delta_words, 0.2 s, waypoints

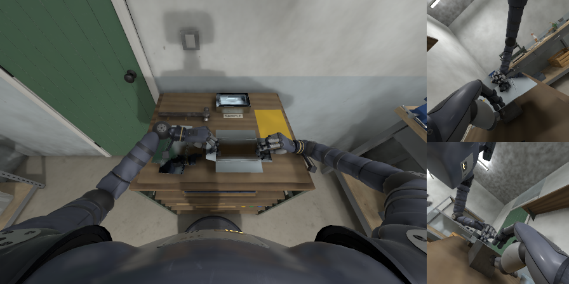R 212 532 320, -90 43 2, -43 -90 0, 20, tips 15 29 124, 24 64 125, 6 65 126, -10 40 66, -21 39 59. L 2 526 325, 59 81 -1, -81 59 2, 0, tips 15 -38 122, 24 -52 125, 6 -54 124, -10 -40 60, -21 -40 53. Base. Head 0 56. Camera 615, 0 83 56, 100 0 0

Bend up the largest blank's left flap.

R right 1 down 1 away 1 tipaway 0t500499500i500500500m501500499r500500500l500500501 L down 5 tipleft 20 close 1t504469484i495520490m498519489r500499498l500500499 B500500500 E500500
